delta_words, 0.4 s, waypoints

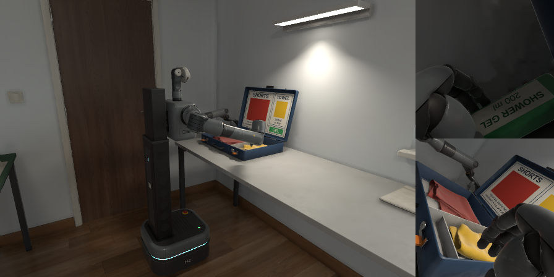R 271 402 1446, 3 90 43, 8 -43 90, 39, tips 17 19 123, 26 75 125, 6 75 124, -15 75 121. L 277 518 2308, 27 96 -11, -87 19 -45, 44, tips 16 -16 123, 26 -77 124, 6 -77 124, -15 -76 121. Base. Camera 561, 0 26 97, 100 0 0

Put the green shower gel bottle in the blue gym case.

R right 0 open 1t500500500i500500500m500500500r500500500 L left 18 up 6 away 29 tipaway 1 tipright 3 close 15t502471493i499516497m500510497r500504499 B500500500
